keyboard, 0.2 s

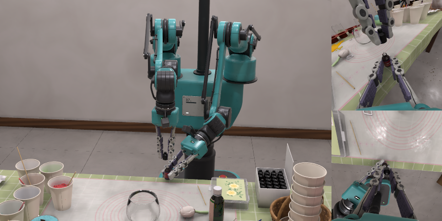R -1 723 1445, 0 100 0, -97 0 22, 18. L 14 802 1453, -65 40 -64, -70 0 72, 19. Camera 1585, 0 37 93, 100 0 0

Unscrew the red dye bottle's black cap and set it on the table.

R> a33 f3 s8 k2 e6 x18 L> s2 x19
